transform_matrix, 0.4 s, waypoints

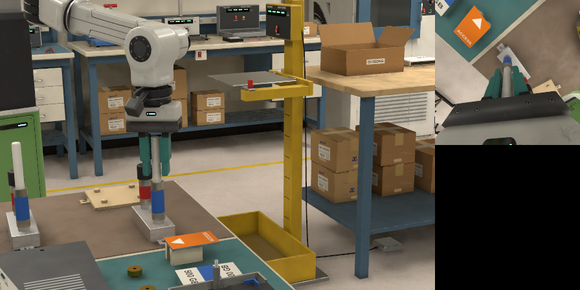R 1000 -86 995, 0 0 -100, -67 -74 0, 24. Base. Camera 2048 -702 1345, -79 57 -25, 59 81 -2
matrix: 0.740 -0.672 -0.002 1.000 -0.672 -0.740 0.000 -0.086 -0.001 0.001 -1.000 0.995; gripper: 0.024
base: 0.000 0.000 0.000

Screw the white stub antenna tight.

matrix: 0.810 -0.587 -0.002 1.000 -0.587 -0.810 0.000 -0.086 -0.002 0.001 -1.000 0.995; gripper: 0.000
